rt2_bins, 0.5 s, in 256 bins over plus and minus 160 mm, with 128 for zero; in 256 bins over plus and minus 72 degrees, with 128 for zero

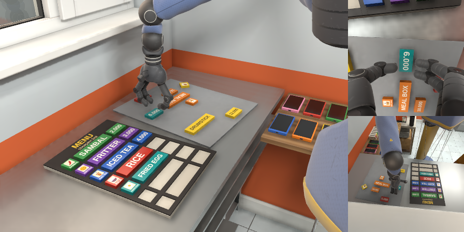R 220 -964 49, 1 0 -100, 59 -81 1, 38, tips 0 -31 159, 15 29 161, -15 30 160. Base. Camera 494 177 661, -26 -83 -49, -95 30 0

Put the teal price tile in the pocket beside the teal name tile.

0 129 128 120 128 128 128 191 128 128 128 128 128 128 128 128 128 128 128 128
